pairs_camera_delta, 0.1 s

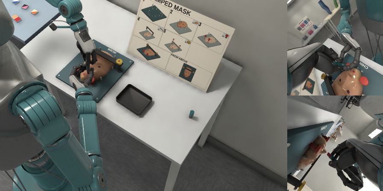R -231 -110 1314, 40 -70 59, -91 -35 20, 17, tips 15 32 124, 24 64 126, 6 64 125. L -227 -141 1284, -5 60 80, -65 -62 43, 8, tips 15 -31 124, 24 -53 125, 5 -55 126. Base. Camera 1154, 2 -54 -84

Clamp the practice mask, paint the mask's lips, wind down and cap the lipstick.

R: position x=+0 y=+0 z=+0 rotation rx=-0.2 ry=-0.1 rz=+0.1 grip=+10 thumb thumb_x=+0 thumb_y=-5 thumb_z=+0 index index_x=+0 index_y=+4 index_z=+0 middle middle_x=+0 middle_y=+4 middle_z=+0 | L: position x=+0 y=+0 z=+0 grip=-8 thumb thumb_x=+2 thumb_y=-16 thumb_z=-5 index index_x=-2 index_y=+7 index_z=-3 middle middle_x=+0 middle_y=+8 middle_z=-4 | base forward=+0 left=+0 turn_left=+0.0
